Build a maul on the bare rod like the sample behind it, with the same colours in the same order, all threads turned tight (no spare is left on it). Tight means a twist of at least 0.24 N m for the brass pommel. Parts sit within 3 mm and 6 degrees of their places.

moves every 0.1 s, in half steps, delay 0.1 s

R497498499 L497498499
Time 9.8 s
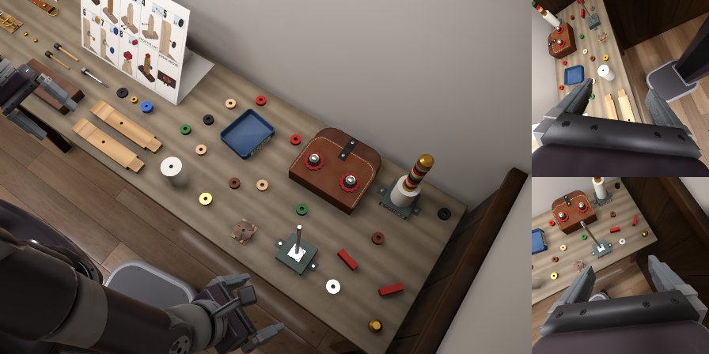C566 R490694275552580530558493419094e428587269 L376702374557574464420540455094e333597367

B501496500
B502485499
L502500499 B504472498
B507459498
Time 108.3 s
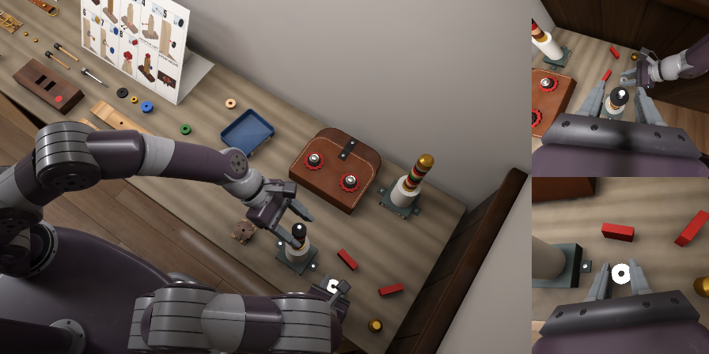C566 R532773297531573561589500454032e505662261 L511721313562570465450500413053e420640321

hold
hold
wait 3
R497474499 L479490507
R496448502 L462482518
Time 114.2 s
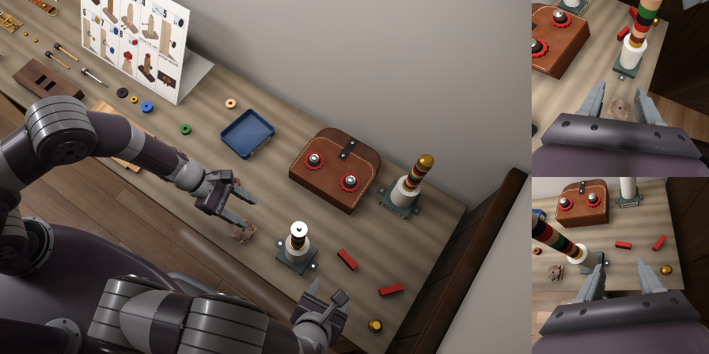C566 R527737285535572560586501449056e482628256 L480744332567569474464500407053e414642334

R579566451497540499500
R579566451497540499500e553564487
R574564455499538498500e550562490
R558550462498530496500
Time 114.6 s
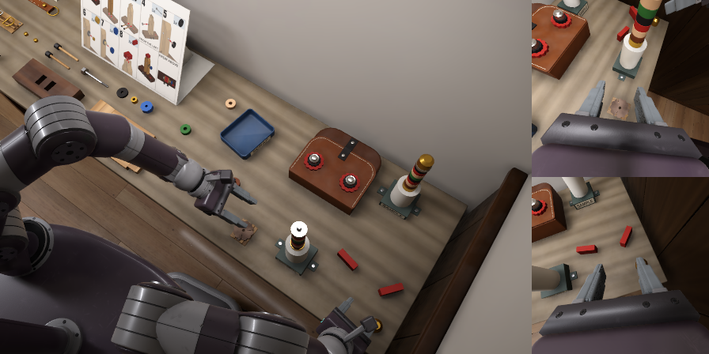C566 R545752275550573548568502427056e495642252 L480744332567569474464500407053e414642334

R540534473497522497500
R523518483497514499500
R509508491499508498500
R503502497
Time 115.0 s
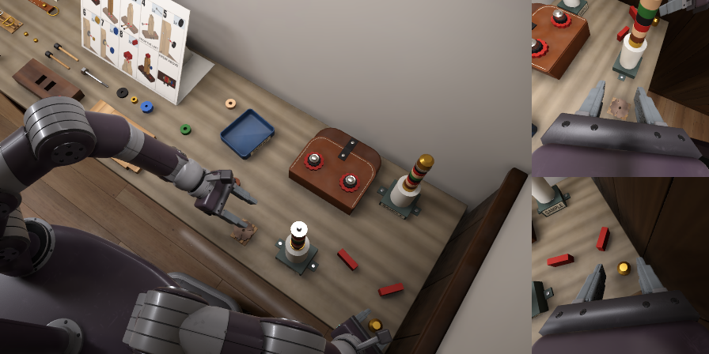C566 R553759270556572540557501418056e500650251 L480744332567569474464500407053e413642333

hold
hold
R504514505
R512530508
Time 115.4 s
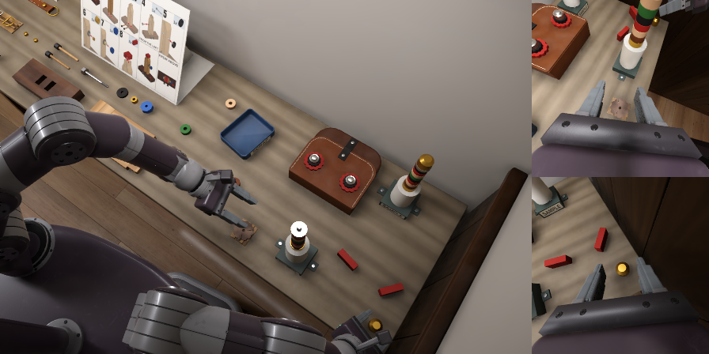C566 R553759270557572539556500417056e501651251 L480744332567569474464500407053e413642333

R516544510
R516550510
R510544508500500500500
R503530503
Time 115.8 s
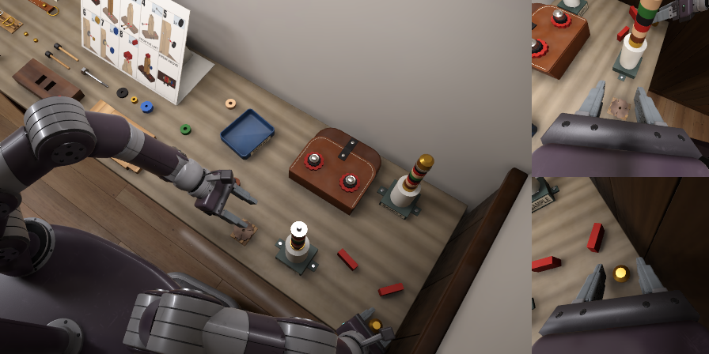C566 R557769272557572539557500418056e506660252 L480744332567569474464500407053e413642333

R497514499
hold
R497498499
R498498501500500500460
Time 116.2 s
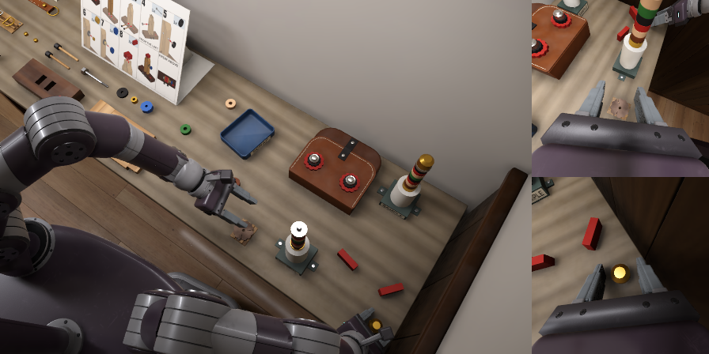C566 R557773272557572539556500417056e507664252 L480744332567569474464500407053e413642333

R498498501500500500460
R497498499500500500460
R497498499500500500490
R497498499500500500490
R497498499500500500490
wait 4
R497476499
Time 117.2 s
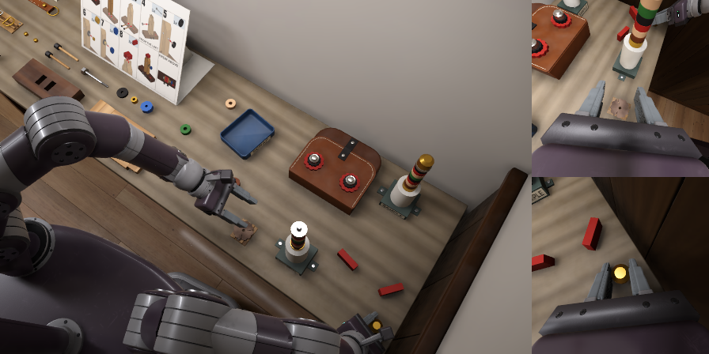C566 R557773273557572539556500417032e507664252 L480744332567569474464500407053e413642333

R496450502
R491426509500496500500
R480412518500490500500
R465410534500480500500
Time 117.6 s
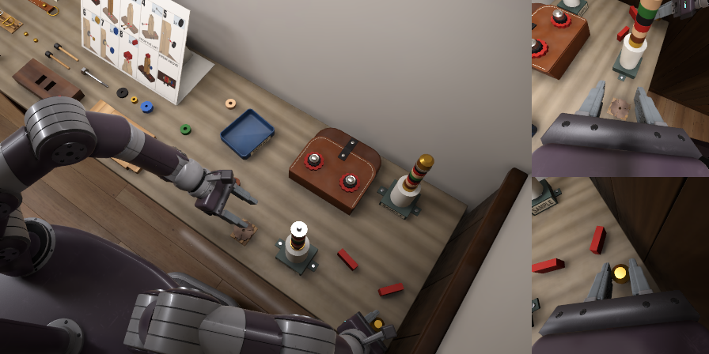C566 R557764273556573539557500418032e504656254 L480744332567569474464500407053e413642333

R453416546502472499500
R448418550502468499500
R446420551502466499500
R445420552501466502500
